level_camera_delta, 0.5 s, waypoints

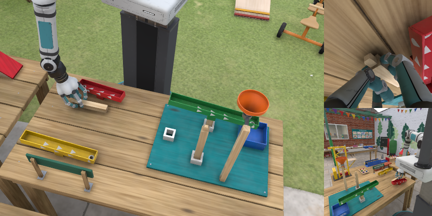R -326 1162 949, 34 94 -8, 92 -34 -20, 42, tips 0 28 100, 19 -6 149, 20 21 150, -20 22 151, -20 -6 149. Base. Camera 1193, 5 78 62, 100 -6 0

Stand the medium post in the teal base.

R558435449517544483485t500500500i487502495m491498499r509499499l514502494 B500500500
